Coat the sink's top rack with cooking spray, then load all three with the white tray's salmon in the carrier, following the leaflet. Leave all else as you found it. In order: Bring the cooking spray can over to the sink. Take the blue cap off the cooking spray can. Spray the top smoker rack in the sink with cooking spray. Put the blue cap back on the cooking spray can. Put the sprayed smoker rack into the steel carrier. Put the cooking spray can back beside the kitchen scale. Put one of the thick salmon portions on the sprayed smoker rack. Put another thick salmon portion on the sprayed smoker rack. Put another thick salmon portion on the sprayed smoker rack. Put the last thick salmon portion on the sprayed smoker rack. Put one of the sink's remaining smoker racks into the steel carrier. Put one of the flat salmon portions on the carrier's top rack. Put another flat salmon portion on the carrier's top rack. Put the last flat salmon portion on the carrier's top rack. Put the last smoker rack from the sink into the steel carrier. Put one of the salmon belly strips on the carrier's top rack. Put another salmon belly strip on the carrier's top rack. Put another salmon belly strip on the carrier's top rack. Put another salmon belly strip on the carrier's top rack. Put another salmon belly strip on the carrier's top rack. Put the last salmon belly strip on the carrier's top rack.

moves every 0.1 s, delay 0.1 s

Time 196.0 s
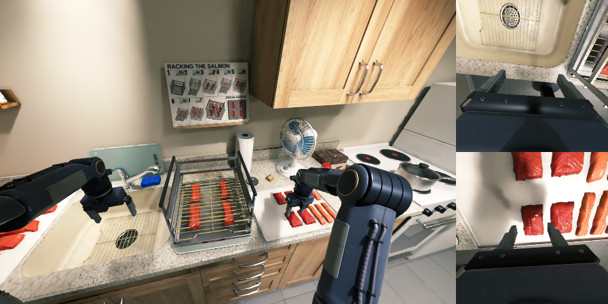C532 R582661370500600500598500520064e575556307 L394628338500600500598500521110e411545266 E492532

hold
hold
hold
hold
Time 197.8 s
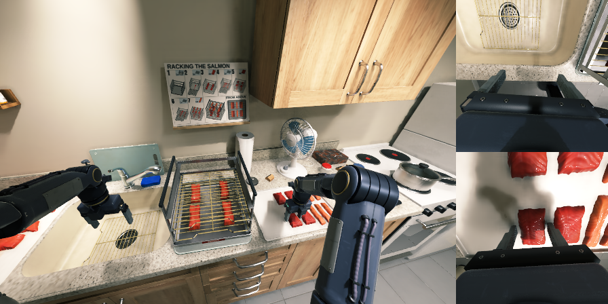C532 R583672369500600500597500523064e576560312 L392632336500600500599500514110e410545265 E492532

hold
R500501499500500500496
hold
hold
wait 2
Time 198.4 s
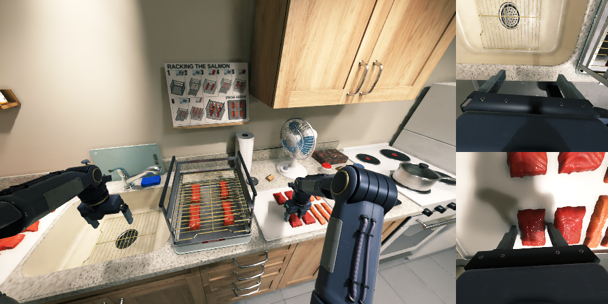C532 R583673370500600500597500523063e576561312 L392632336500600500599500514110e410545265 E492532

R500501499500500500496
hold
hold
R500493499500500500496
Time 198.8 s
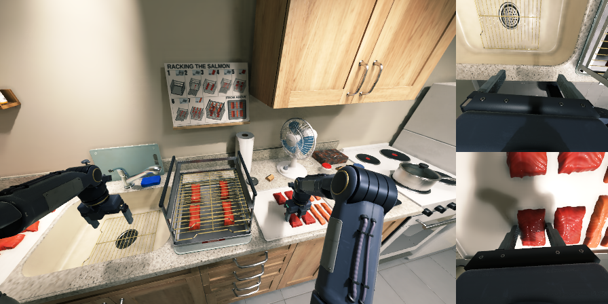C532 R583673370500600500597500523058e576561312 L392632336500600500599500514110e410545265 E492532

R499484499
R498472499
R495463497
R487455496
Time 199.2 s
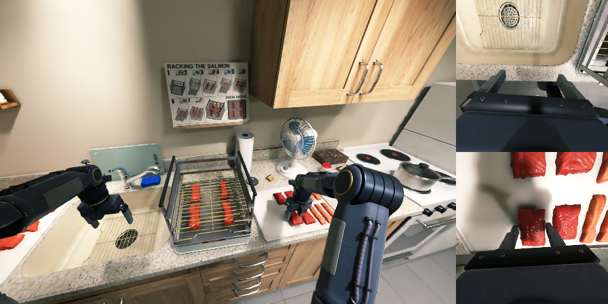C532 R582666369500600500597500523058e575558309 L392632336500600500599500514110e410545265 E492532

R480453495
R477452495
R476452494
R476453494
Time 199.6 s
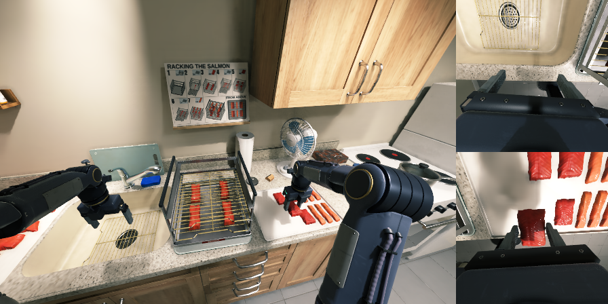C532 R575647368500600500597500523058e572549299 L392632336500600500599500514110e410545265 E492532

R476454494
R476453494
R476452494
R474454495
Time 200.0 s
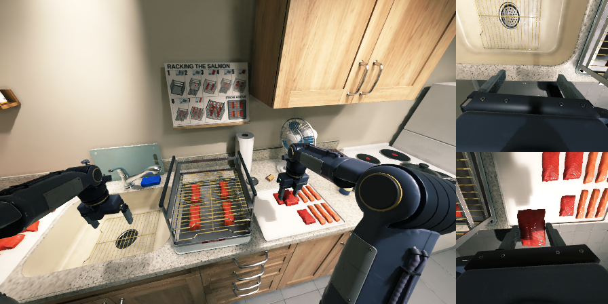C532 R564626366500600500597500523058e569544291 L392632336500600500599500514110e410545265 E492532

R471455496
R467461497500501500500
R461466498
R456473501500502500500
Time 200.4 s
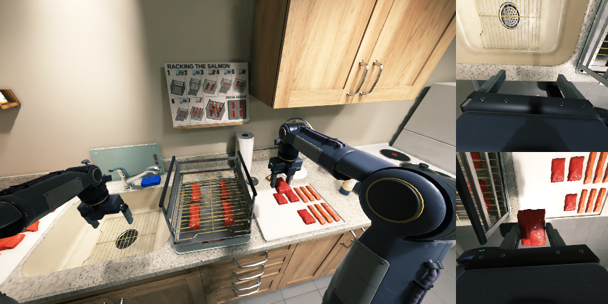C532 R551607364500600500598500522058e567541287 L392632336500600500599500514110e410545265 E492532

R453480503500503500500
R450487504500503501500
R449494504500503501500
R448501504500503500500
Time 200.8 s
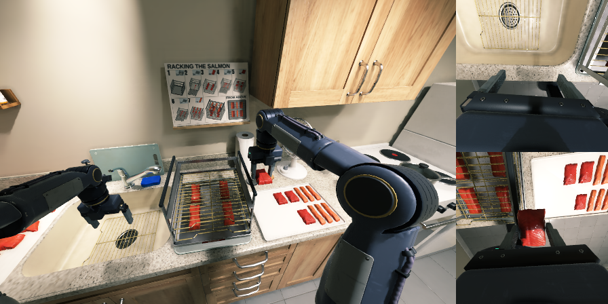C532 R531597365500600500598500518058e559542292 L392632336500600500599500514110e411545265 E492532

R449507502500502500500
R450514500
R454520499501501501500
R454526497
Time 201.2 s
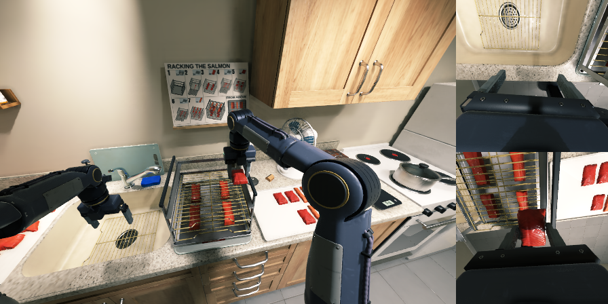C532 R508600367500600500599500515058e548545299 L392632336500600500599500514110e411545265 E492532

R458529495
R458531495500500500500
R459531495
R459532495
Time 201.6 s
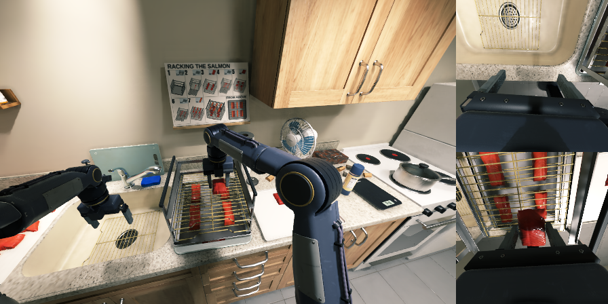C532 R488613365500600500599500515058e537548304 L392632336500600500599500514110e411545265 E492532

R461531495
R461531495
R462531495
R472529496
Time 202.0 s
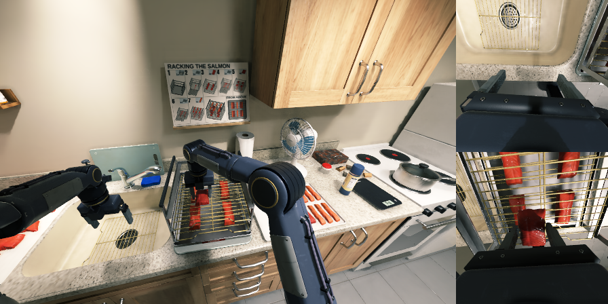C532 R470628364501600500599499514058e524555308 L392632336500600500599500514110e411545265 E492532

R485526498
R495519499
R500511499
R502505499
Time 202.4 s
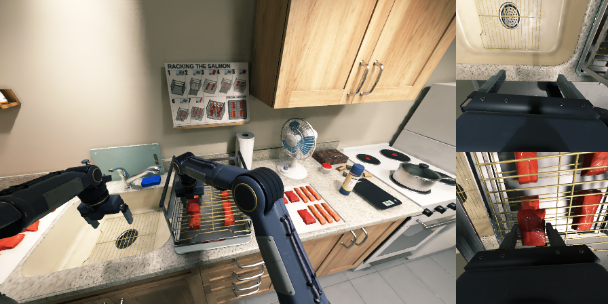C532 R461639363500600500599500515058e517561311 L392632336500600500599500514110e411545265 E492532

hold
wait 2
R502500499500500500517
hold
hold
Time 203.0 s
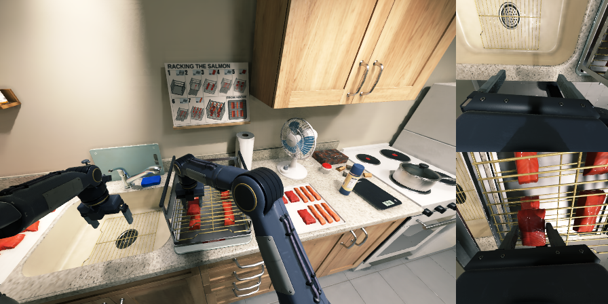C532 R462640363500600500599500515058e518561311 L392632336500600500599500514110e411545265 E492532

hold
hold
hold
R500491499
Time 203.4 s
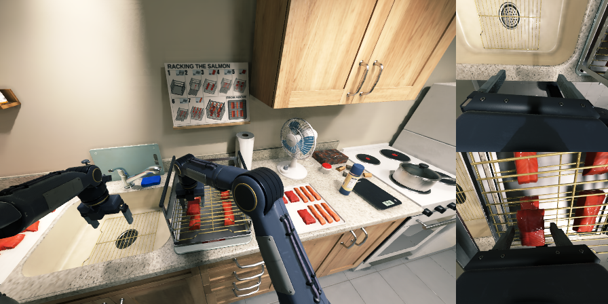C532 R462640363500600500599500515074e517561311 L392632336500600500599500514110e411545265 E492532

R501476499
R508464501
R521461503
R535461507
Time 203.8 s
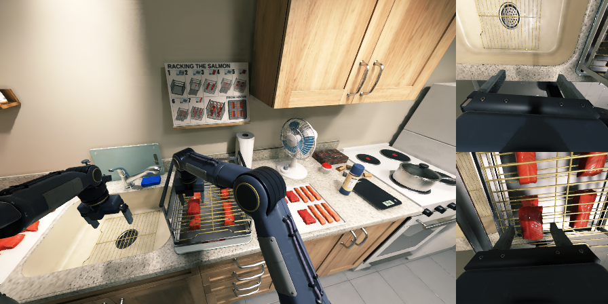C532 R463632363500600500599500515075e519559310 L392632336500600500599500514110e411545265 E492532

R546463510500499500500
R552464511
R553464511
R552465511
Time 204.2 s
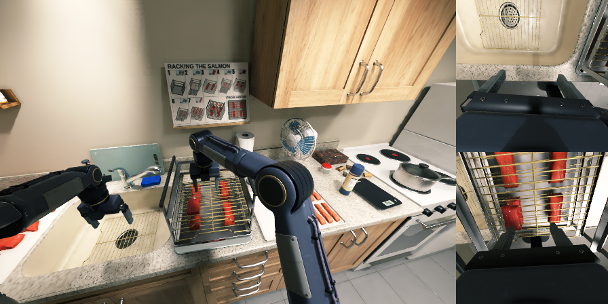C532 R481615367500600500599500515075e531552307 L392632336500600500599500514110e411545265 E492532

R553466511500499500500
R556469511500499500489
R556476511
R561483512500499499500
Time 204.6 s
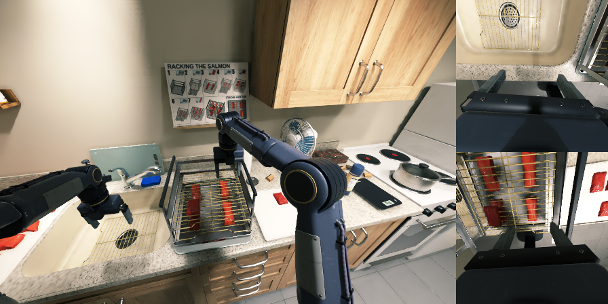C532 R503601373499600500599501517075e543548304 L392632336500600500599500514110e411545265 E492532

R562493511
R562503510500499500500
R562511509500499500500
R559518506500499500500
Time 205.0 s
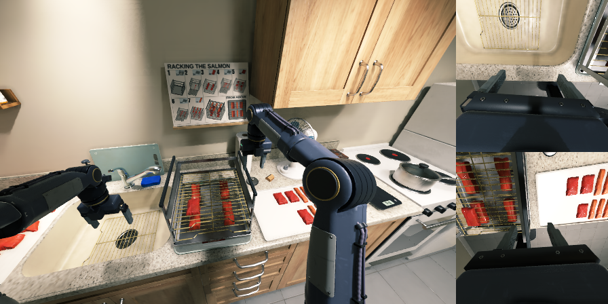C532 R530598378500600500598500518064e554548303 L392632336500600500599500514110e411545265 E492532

R557523504500499499500
R555528501
R553535498500499500500
R550539494
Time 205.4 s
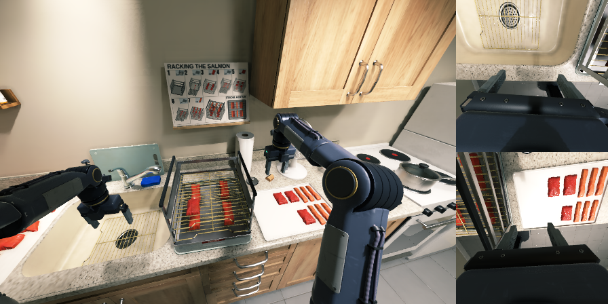C532 R555608381500600500598500519064e564549302 L392632336500600500599500514110e411545265 E492532

R545541492501499500500
R545544490
R544544490500499500500
R543543490500499500500
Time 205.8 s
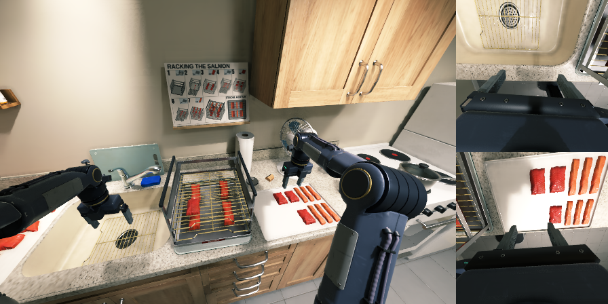C532 R576626378500600500598500521064e572550301 L392632336500600500599500514110e410545265 E492532

R544545490500499499500
R540542491
R532536493501499500500
R522530494
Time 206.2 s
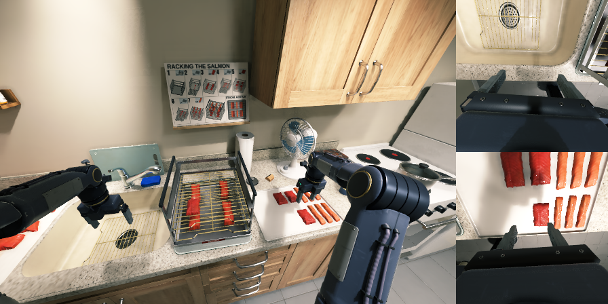C532 R594646374500600500597500522064e578555304 L392632336500600500599500514110e410545265 E492532

R511523496
R504521498
R501520499
R500515499
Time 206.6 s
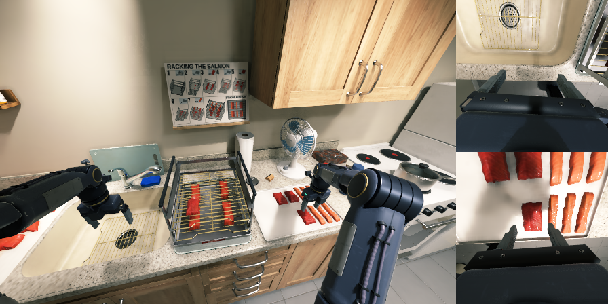C532 R601658373500600500597500523064e582560307 L392632336500600500599500514110e410545265 E492532

R500506499
hold
R499499499
hold
hold
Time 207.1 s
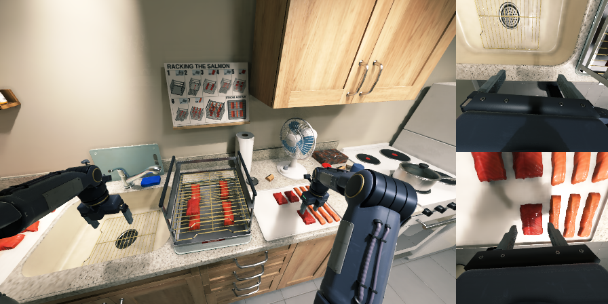C532 R601662373500600500597500523064e582561309 L392632336500600500599500514110e410545265 E492532

hold
R499509499
R499517500
R500520500
R500516500500500499500
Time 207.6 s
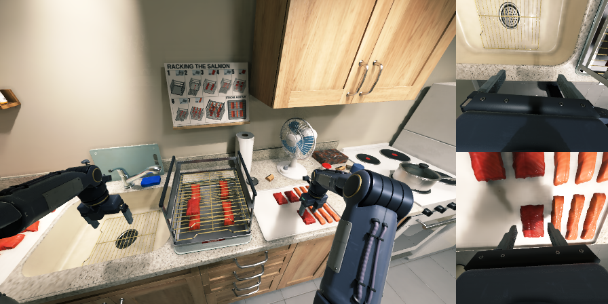C532 R600666373500600500597500523064e583563310 L392632336500600500599500514110e410545265 E492532

R500514499
R500511499
R500507499
hold
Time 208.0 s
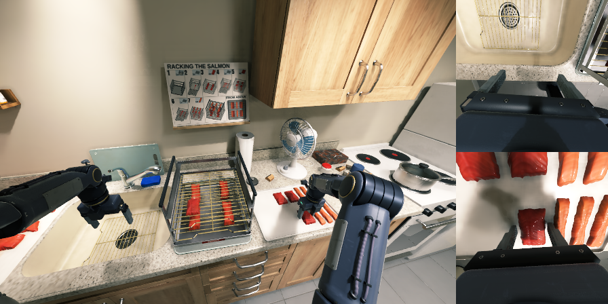C532 R601673373501600500597500523064e583566313 L392632336500600500599500514110e410545265 E492532

hold
R500501499500500500500
R500501499500500500496
hold
hold
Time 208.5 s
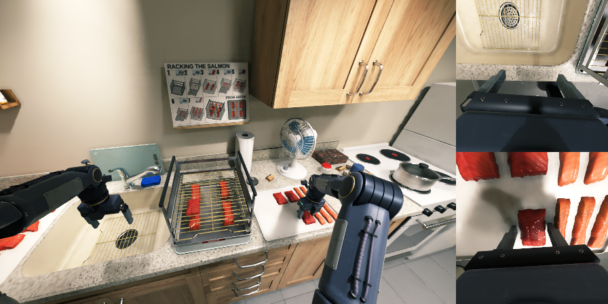C532 R601673373500600500597500523063e583566313 L392632336500600500599500514110e410545265 E492532

hold
R500501499500500500496
hold
hold
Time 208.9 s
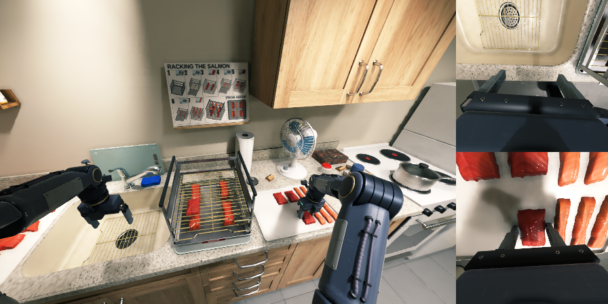C532 R600673373500600500597500523058e583566313 L392632336500600500599500514110e410545265 E492532

hold
R500494499500500500496
R500484499
R497471499
R492462498
R481458497
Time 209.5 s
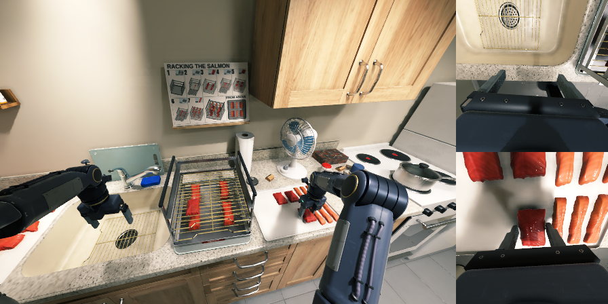C532 R600666373500600500597500523058e582563311 L392632336500600500599500514110e410545265 E492532

R471459496
R465458495
R465459495
R466459496
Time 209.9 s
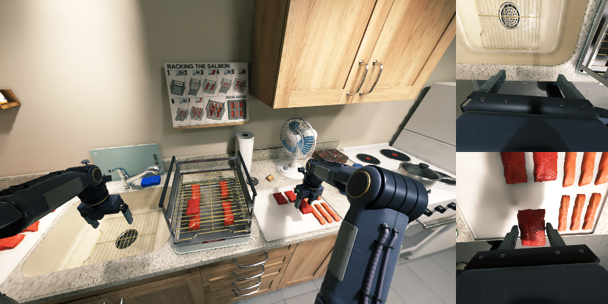C532 R589648372500600500597500523058e577554303 L392632336500600500599500514110e410545265 E492532

R466460495
R465460495
R465459495
R466459496
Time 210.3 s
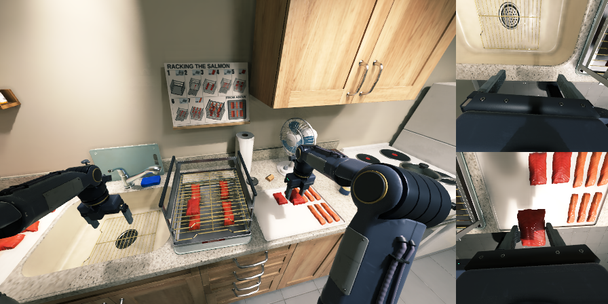C532 R573631370500600500597500523058e572547296 L392632336500600500599500514110e410545265 E492532

R465459496
R464460496
R464463496
R460466496
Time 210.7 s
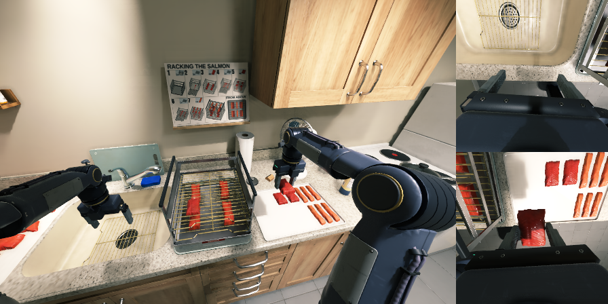C532 R558613369500600500597500523058e568544292 L392632336500600500599500514110e410545265 E492532

R457471497500501500500
R452476498500502500500
R450481499500502500500
R449487500500502500500
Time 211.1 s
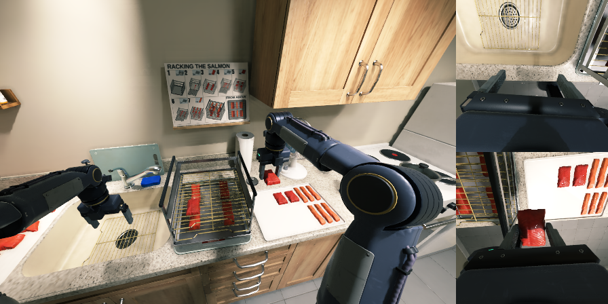C532 R539600368500600500598500521058e562543293 L392632336500600500599500514110e410545265 E492532

R449493500500503501500
R449501500500503501500
R451510500500503500500
R460525500
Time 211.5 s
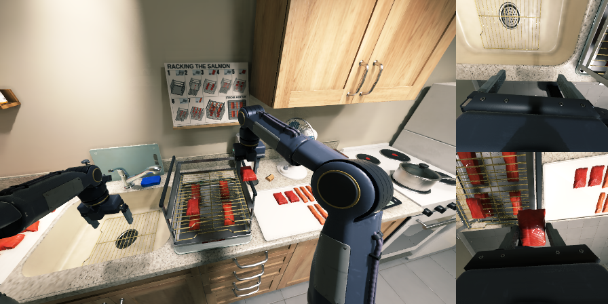C532 R516597368500600500598500517058e551545299 L392632336500600500599500514110e411545265 E492532

R470538499500502501500
R482547499
R492549499
R497552499501500500500
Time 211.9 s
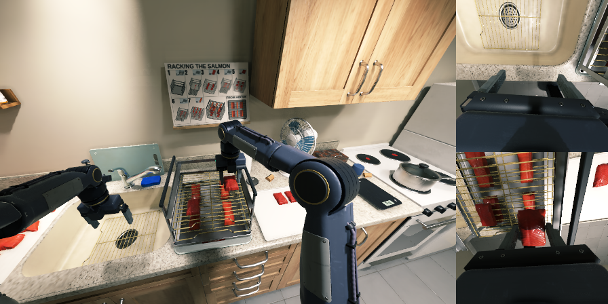C532 R502612368500600499599500515058e545547303 L392632336500600500599500514110e411545265 E492532

R499551499
R499542498
R500533498
R501522499
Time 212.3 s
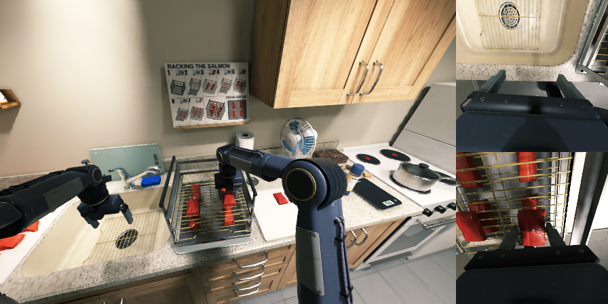C532 R500634368501600500599499515058e543550307 L392632336500600500599500514110e411545265 E492532

R501513499
hold
hold
R501501499500500500517
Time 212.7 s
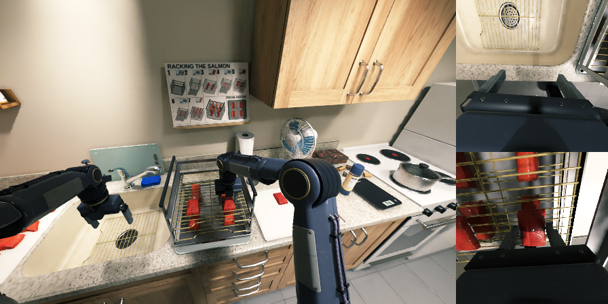C532 R500640368500600500599500515058e542552309 L392632336500600500599500514110e411545265 E492532

hold
hold
hold
hold
hold
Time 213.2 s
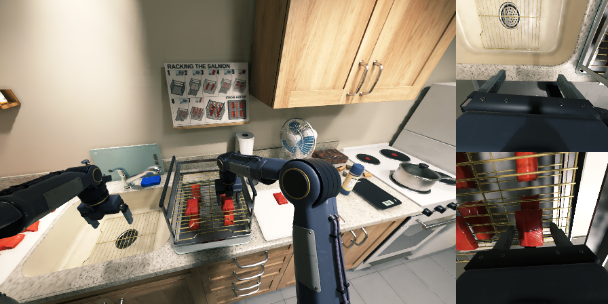C532 R501640368500600500599500514074e542552309 L392632336500600500599500514110e411545265 E492532

R500498498
R500485498
R499468499
R496456501
R491451502500499500500
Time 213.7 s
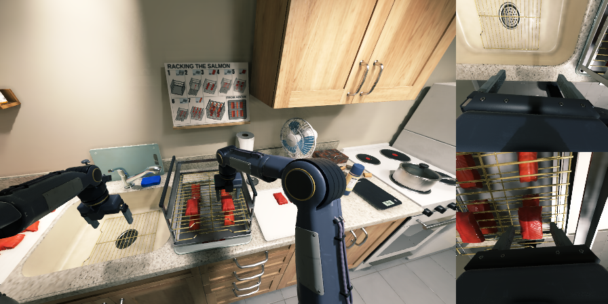C532 R500631368500600500599500514075e543550307 L392632336500600500599500514110e411545265 E492532

R487444505
R489441507500499500489
R508449509
R531458513
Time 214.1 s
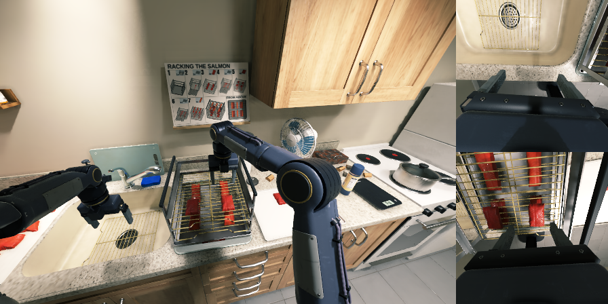C532 R496607371500600500599500516075e540549305 L392632336500600500599500514110e411545265 E492532

R551476514500499500500
R561491513
R565499513
R563500513
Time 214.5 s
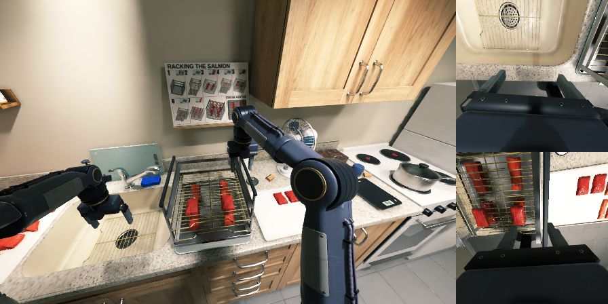C532 R517599377500600500599500517064e547549305 L392632336500600500599500514110e411545265 E492532

R563502513
R561506513500499499500
R559517515
R554529516
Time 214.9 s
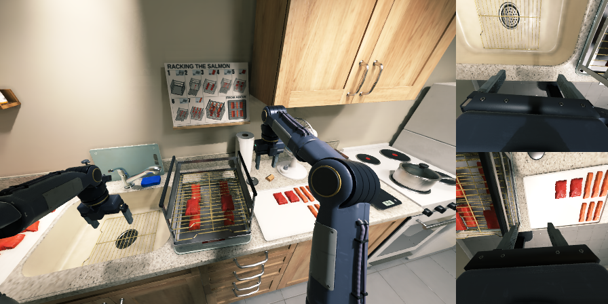C532 R544601384500600500598500518064e557550306 L392632336500600500599500514110e411545265 E492532

R545541517
R534548517
R528553517500499500500
R526556517
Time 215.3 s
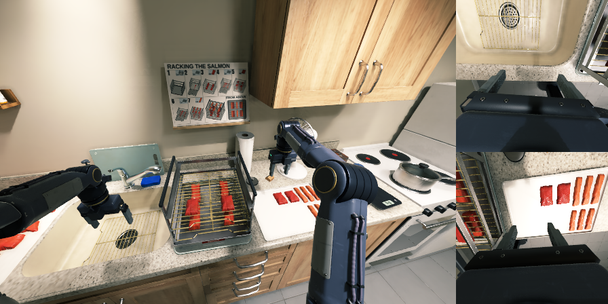C532 R562620392500600499598500518064e564556312 L392632336500600500599500514110e410545265 E492532

R524555517
R523554516
R521549514501499500500
R515539510
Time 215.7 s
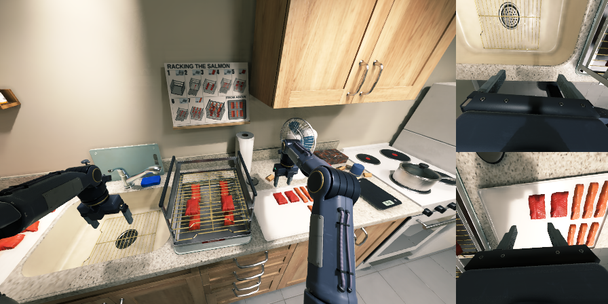C532 R573645399500600499598500519064e568568322 L392632336500600500599500514110e410545265 E492532

R509531506
R504524502
R501520500
R500519499
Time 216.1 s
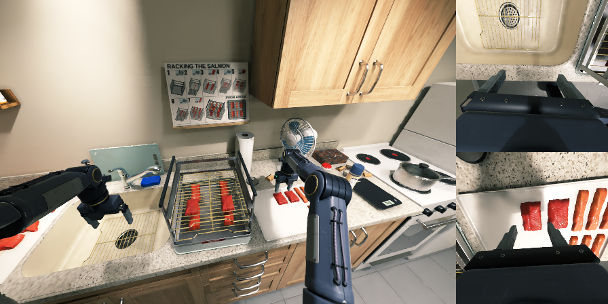C532 R576658402500600500598500520064e570576327 L392632336500600500599500514110e410545265 E492532

R500512498
hold
hold
hold
